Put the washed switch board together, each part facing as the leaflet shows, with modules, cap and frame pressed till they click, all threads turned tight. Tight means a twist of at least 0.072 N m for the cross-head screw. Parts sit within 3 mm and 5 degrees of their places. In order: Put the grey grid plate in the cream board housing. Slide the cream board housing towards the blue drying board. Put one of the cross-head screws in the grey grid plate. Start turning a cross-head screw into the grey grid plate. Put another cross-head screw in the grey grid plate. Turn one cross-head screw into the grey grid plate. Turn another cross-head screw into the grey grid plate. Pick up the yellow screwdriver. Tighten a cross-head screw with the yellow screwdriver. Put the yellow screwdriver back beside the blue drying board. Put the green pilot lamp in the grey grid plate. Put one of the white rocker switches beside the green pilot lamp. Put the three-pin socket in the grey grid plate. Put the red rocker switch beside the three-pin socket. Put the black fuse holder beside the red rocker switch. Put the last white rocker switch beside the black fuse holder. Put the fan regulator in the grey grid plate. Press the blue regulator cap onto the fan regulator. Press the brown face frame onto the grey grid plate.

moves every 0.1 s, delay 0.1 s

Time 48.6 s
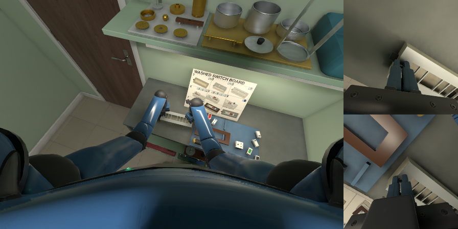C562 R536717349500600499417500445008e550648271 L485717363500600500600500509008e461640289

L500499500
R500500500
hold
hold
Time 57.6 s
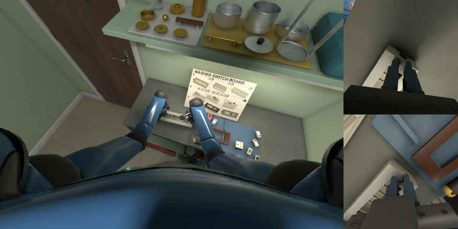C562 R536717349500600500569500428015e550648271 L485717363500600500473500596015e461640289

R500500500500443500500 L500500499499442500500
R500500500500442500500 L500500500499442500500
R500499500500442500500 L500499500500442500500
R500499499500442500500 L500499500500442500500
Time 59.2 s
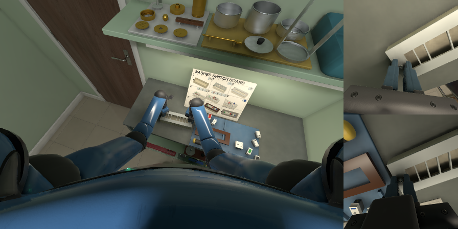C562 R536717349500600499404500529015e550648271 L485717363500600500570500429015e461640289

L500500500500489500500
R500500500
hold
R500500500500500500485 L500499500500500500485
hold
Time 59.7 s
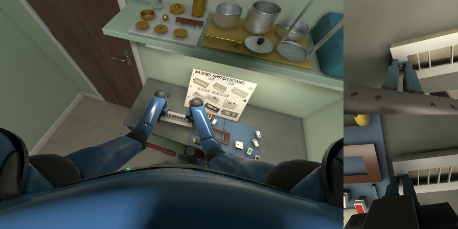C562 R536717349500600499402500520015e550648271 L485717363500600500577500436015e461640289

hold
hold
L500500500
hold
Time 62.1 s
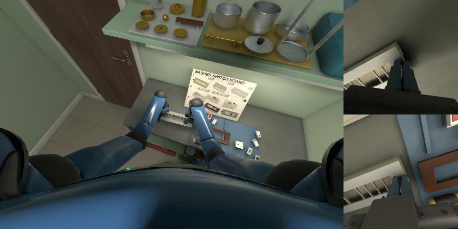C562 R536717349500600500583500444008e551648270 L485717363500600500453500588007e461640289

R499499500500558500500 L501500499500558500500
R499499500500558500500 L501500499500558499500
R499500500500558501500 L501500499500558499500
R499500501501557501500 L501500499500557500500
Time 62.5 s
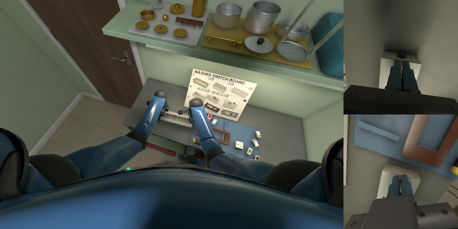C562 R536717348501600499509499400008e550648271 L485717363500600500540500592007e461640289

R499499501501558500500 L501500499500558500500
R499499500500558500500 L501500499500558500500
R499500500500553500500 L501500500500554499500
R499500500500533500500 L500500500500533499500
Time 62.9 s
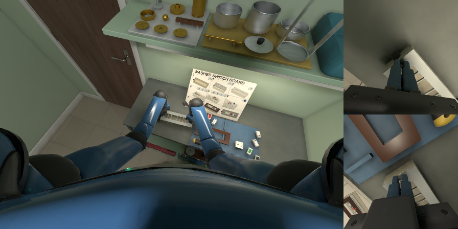C562 R536717348500600499429500430008e550648271 L485717363500600500596500528007e461640289

L500500499500511500500
hold
hold
R500499500501500500510 L500500500500499500510
R500499500501500500507 L500500500500499500508
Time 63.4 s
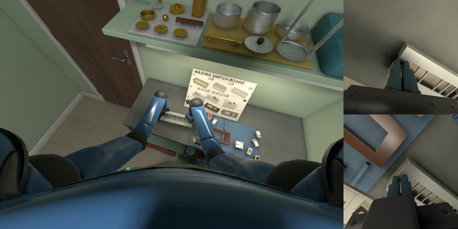C562 R536717348500600499417500445008e550648271 L485717363500600500600500509007e461640289

L500500500500500500500
hold
hold
R500500500
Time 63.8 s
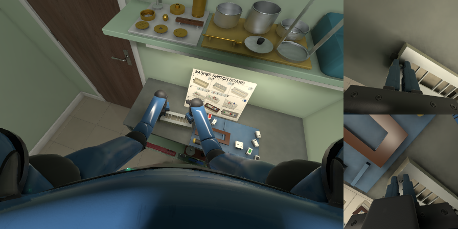C562 R536717349500600500416500445015e550648271 L485717363500600500600500509015e461640289

R500500500500499500500 L500500500500498500500
R500500500500491500500 L500500500500491500500
R500500500500481500500 L500499500500482500500
R500500500500467500500 L500499500500467500500
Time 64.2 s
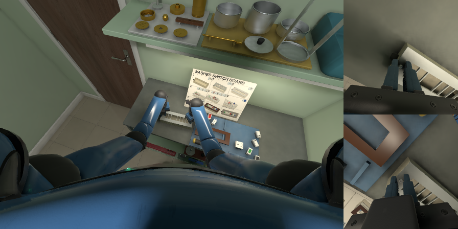C562 R536717349500600500420500440015e550648270 L485717363500600500599500515015e461640289

R500500500500455500500 L500500499500454500500
R500499500500449500500 L500500499500449500500
R500499499500448500500 L500500500500449500500
R500500499499448500500 L500499500500449500500
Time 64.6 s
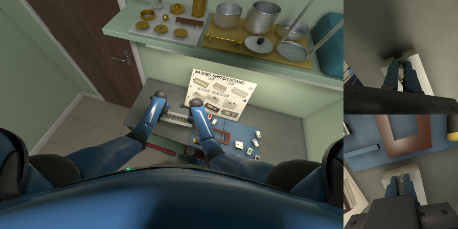C562 R536717349500600500471500404015e550648271 L485717363500600500571500571015e461640289

R500500500499448500500 L500499500500448500500
R500500500500449500500 L500500500500448500500
R500500500500449500500 L500500500500448500500
R500500500500448500500 L500500500500448500500
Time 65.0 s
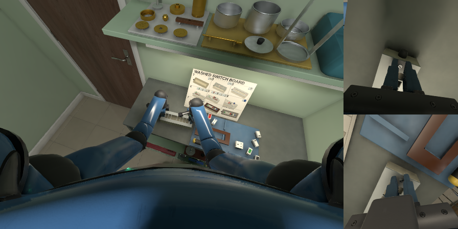C562 R536717349500600500548500412015e550648271 L485717363500600500499500600015e461640289

R500499500500448500500 L500500500500448500500
R500499499500449500500 L500499499500449500500
R500500500500448500500 L500499499500449500500
R500500500500448500500 L500500500500448500500
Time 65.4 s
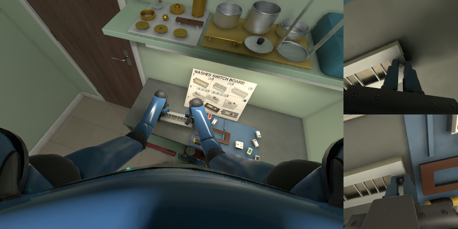C562 R536717349500600500596500473015e550648270 L485717363500600500428500569015e461640289

R500499500500448500500 L500500500500448499500
R500500500500448500500 L500500500500448499500
R500500500500452500500 L500500500500452500500
R500499500500471500500 L500499500500471500500
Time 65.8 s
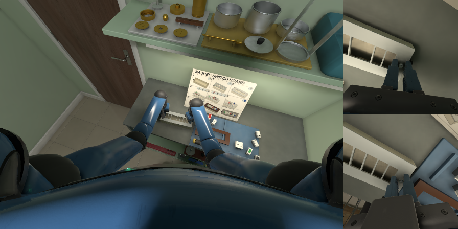C562 R536717349500600500586500551015e550648271 L485717363500600500400500496015e461640289

R500499500500490500500 L500499500500490500500
L500500499
hold
hold
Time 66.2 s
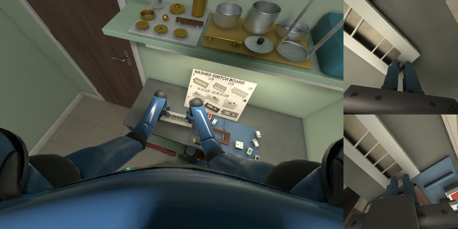C562 R536717349500600500570500572015e550648271 L485717363500600500405500470015e461640289

hold
R500500499500501500485 L500500500500500500485
hold
R500500500500500500500
hold
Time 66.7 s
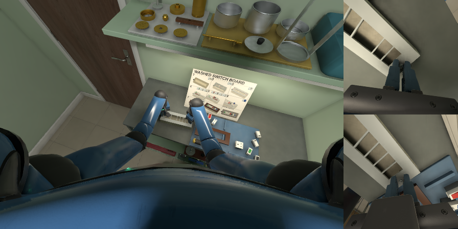C562 R536717349500600500570500571014e551648270 L485717363500600500405500470008e461640289

hold
hold
hold
hold
R500500500500505500500 L500499500500505500500
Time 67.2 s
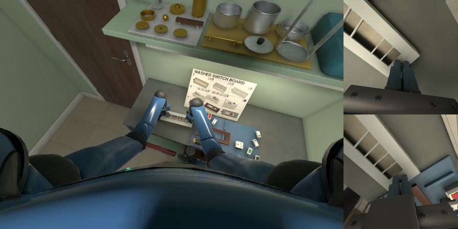C562 R536717349500600500570500571007e551648271 L485717363500600500405500470008e461640289

R500500500500513500500 L500499500500513500500
R500500500500525500500 L500499500500526500500
R500500500500540500500 L500499500500540500500
R500500499500549500500 L500499500500549500500
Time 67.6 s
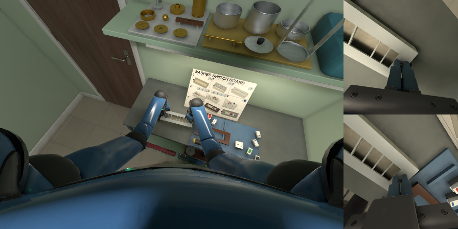C562 R536717349500600500584500555007e550648271 L485717363500600500400500492008e461640289

R500500499500551500500 L500499500500552500500
R500500500500552500500 L500500500500552500500
R500500500500552500500 L500500500500551500500
R500500500500551500500 L500499500500551500500
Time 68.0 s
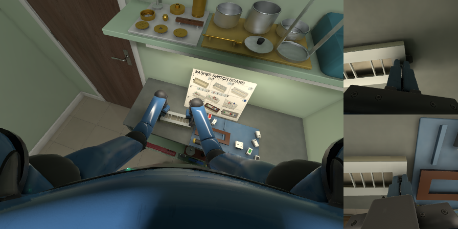C562 R536717349500600500598500480007e550648271 L485717363500600500423500564008e461640289

R500500500500552500500 L500499500500552500500
R500500500500552500500 L500499500500552500500
R500500500500551500500 L500499499500552500500
R500500500500552500500 L500499499500552500500
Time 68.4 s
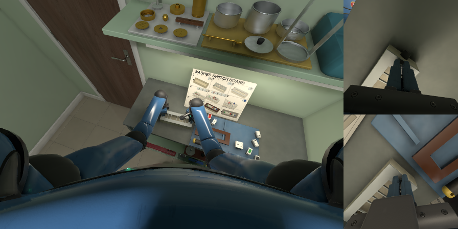C562 R536717349500600500554500416007e550648271 L485717363500600500492500600008e461640289

R499500500500552500500 L500500500500551500500
R499500500500551500500 L500500500500551500500
R500500500500552500500 L500499500500552500500
R500500500500552500500 L501499500500552500500
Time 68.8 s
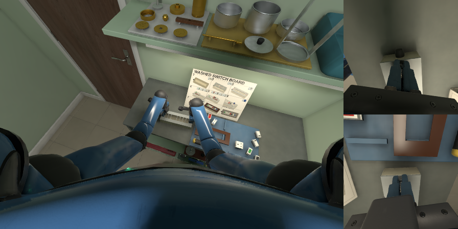C562 R536717349500600500478500402007e550648271 L485717363500600500565501576008e461640289

R500500500500552500500 L501499500500552499500
R500500500500540500500 L500500499500540499500
R499500500500519500500 L500500499500519500500
hold
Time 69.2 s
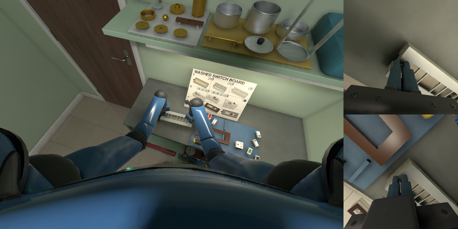C562 R536717349500600499419500442007e551648271 L485717363500600500599500513008e461640289

hold
R500500500500500500540 L501499500500500500540
R500500500500500500540 L501499500500500500540
R500500500500500500540 L501499500500500500540
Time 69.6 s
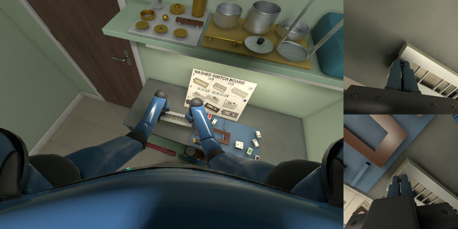C562 R536717349500600499416500445008e550648271 L485717363499600500600501509008e461640289

R500500499500500500538 L500499500500499500540
L500500500500499500529
hold
R500500500
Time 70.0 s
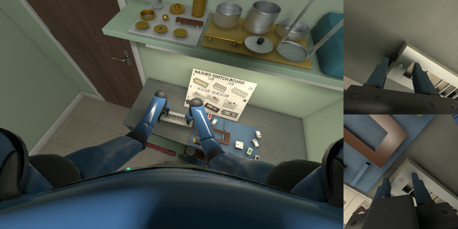C562 R536717349500600499416500445047e550648271 L485717363500600500600500509052e461640289

hold
R500499500
R500493500 L500498499500495500500
R502487499500499500500 L500495499500487500500
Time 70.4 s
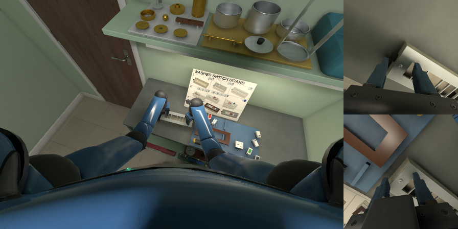C562 R536717349500600499416500445052e550648271 L486717363500600500599500511052e462640289

R511481493500498500500 L500492500500476500500
R523479486500497500500 L499489500500466500500
R537487478500496500500 L500485499500457500500
R548496472500495500500 L501484498500450500500
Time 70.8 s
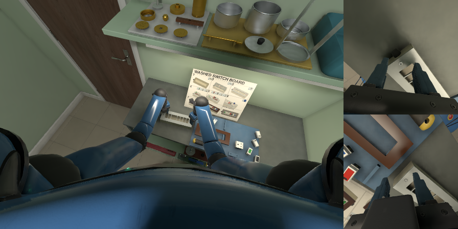C562 R544709345500600500418500442052e552649266 L485713363500600500586500551052e461641288

R553500469500494500500 L503485497499448499500
R554501470500494500500 L506486495498448497500
R553501470500494500500 L513490488495449493500
R553500469500494499500 L521495481492450489500
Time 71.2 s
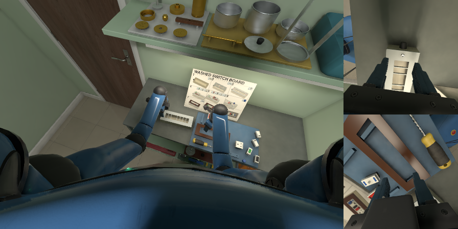C562 R569708330499600500424500435052e556652251 L488706360506600498515501599052e460642285

R553500469499494499500 L526498476488451487500
R553500469499494499500 L529498474485452486500
R554501469500494499500 L531499473481452487500
R554501470500494499500 L531499472478454488500
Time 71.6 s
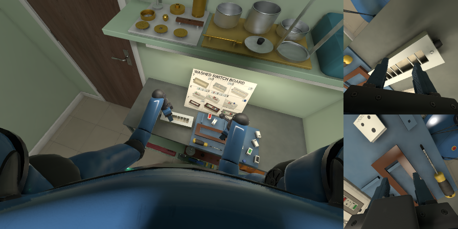C562 R593708316499600501431500428052e556652245 L501706349530595490446526580052e459645279

R554500470499494499500 L531498473475455488500
R554500470499494499500 L531498473472457489500
R551500471499494499500 L530497473470459491500
R546501474499495499500 L530497473467460492500
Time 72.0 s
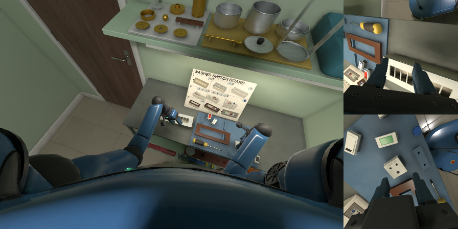C562 R614708305499600500437500423052e558652247 L513705338552584482420555523052e457647274

R537505479500496499500 L530497472464462492500
R527509484500497499500 L529496473462465493500
R515510491499498499500 L529496473459468494500
R505509497 L528497473458470494500
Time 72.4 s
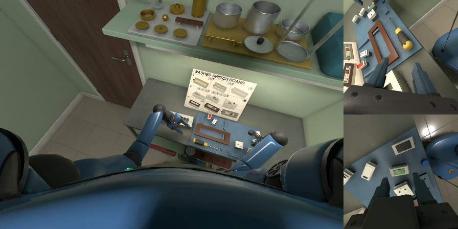C562 R628711296500600500441500419052e563652249 L526703326572565475434553447052e456649268

R502506500 L526499475458474495500
L524503478461479496500
L517513484471486498500
L510522490482492499500
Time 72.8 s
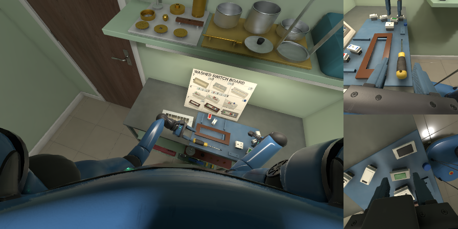C562 R629713296500600500442500419052e564652250 L538704316585544471463510408052e456650265

L505519496492496499500
L501512499
L499506500
hold
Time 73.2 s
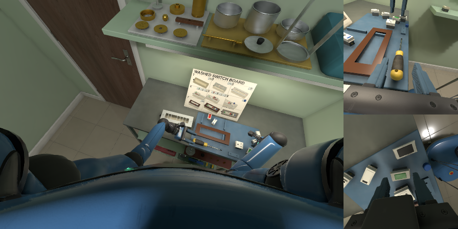C562 R629713296500600499442500419052e564652250 L539711314587539471468500405052e458649268

L500500500500500500500
hold
hold
L503505501500501500500
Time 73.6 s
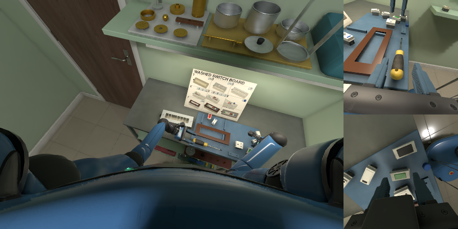C562 R629713296500600500442500419052e564652250 L539711314587539471468500405052e458649268

L506511502500502500500
L509517500
L511521497
L509518496
